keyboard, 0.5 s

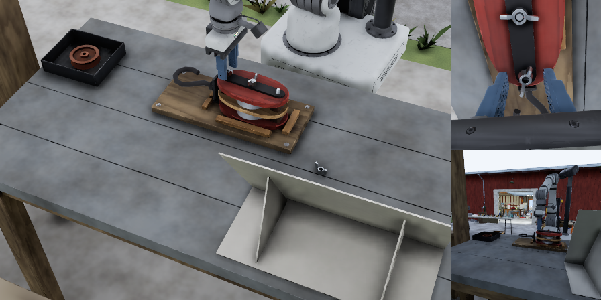R -30 979 1165, 0 100 0, -49 0 -87, 40. Base. Camera 1932, -3 73 68, 100 4 0

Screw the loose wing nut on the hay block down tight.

> d6 r6 s34
